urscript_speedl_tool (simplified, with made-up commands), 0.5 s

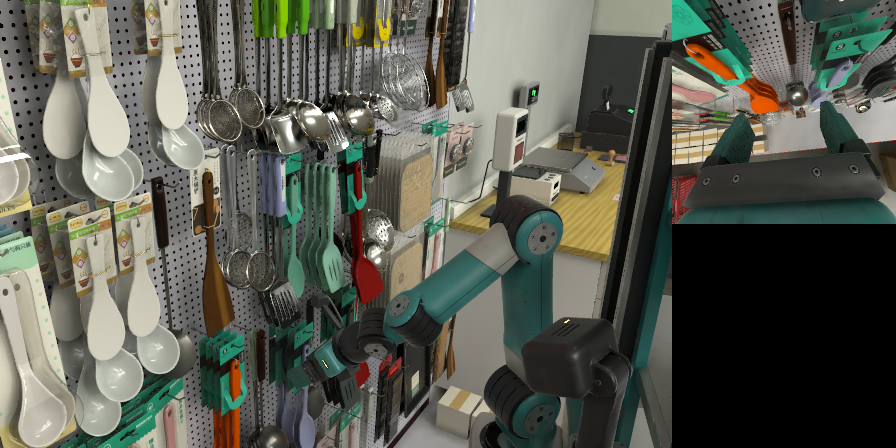R -45 673 989, -63 65 42, 55 0 84, 81. Camera 1717, 0 36 93, 100 0 0

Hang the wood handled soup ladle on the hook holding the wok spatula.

speedl(in_tool([0.035, 0.017, 0.098, -0.10, 0.52, 0.05]), a=5)
rq_move(115)
